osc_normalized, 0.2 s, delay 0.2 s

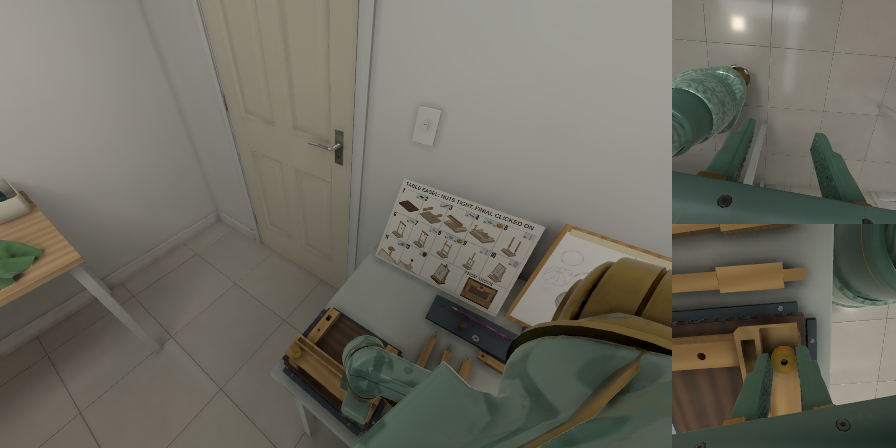R 210 -194 77, -1 0 -100, -46 89 0, 24. L 354 402 368, -1 0 -100, 98 18 -1, 54. Base. Head -35 42. Camera 97 -48 765, 61 -43 -67, -57 -82 0

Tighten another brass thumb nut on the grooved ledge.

[-0.005, -0.002, -0.001, -0.008, 0.000, -0.660, 1.00, 0.000, 0.000, 0.000, 0.000, 0.000, 0.000, 0.01, 0.000, 0.000, 0.000, 0.000, 0.000]
